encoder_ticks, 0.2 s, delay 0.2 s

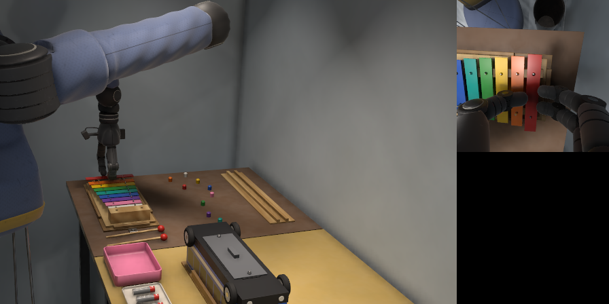R joints 100 0 -112 100 -70 8 127, 622 181 39, -3 -5 -100, 47 88 -6, 15, tips 0 -20 160, 15 17 161, -15 17 161. Torso joints 651. Base. Camera -525 -1239 719, 74 60 -31, 65 -76 6
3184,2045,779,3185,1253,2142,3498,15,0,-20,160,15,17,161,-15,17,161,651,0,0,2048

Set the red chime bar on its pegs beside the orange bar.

3178,2044,775,3179,1254,2140,3495,1,0,-10,154,15,9,157,-15,9,157,651,0,0,2048
